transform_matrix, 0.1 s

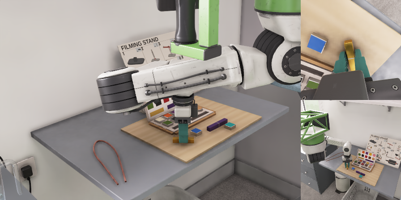R 668 -18 28, 0 0 -100, -68 73 0, 19. Base. Camera -84 725 609, 72 -58 -39, -65 -76 -5
matrix: -0.731 -0.682 -0.004 0.668 -0.682 0.731 0.001 -0.018 0.002 0.004 -1.000 0.028; gripper: 0.019
base: 0.000 0.000 0.000

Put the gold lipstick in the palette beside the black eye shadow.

matrix: -0.731 -0.682 0.003 0.668 -0.682 0.731 -0.003 -0.018 -0.001 -0.004 -1.000 0.027; gripper: 0.010
